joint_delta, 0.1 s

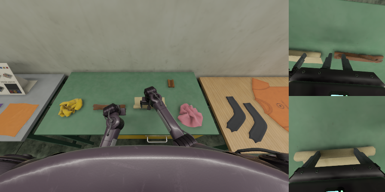R joints 16 -7 -22 70 -2 -88 25, 501 -38 919, 0 0 -100, 0 100 0, 110. L joints -18 -3 -14 113 39 -71 -28, 425 178 974, 37 0 -93, -1 100 0, 30. Torso joints 944. Base. Head 0 56. Camera 126 1 1643, 56 0 -83, 0 -100 0

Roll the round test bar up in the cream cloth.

R500500499493500506500500 B500500500
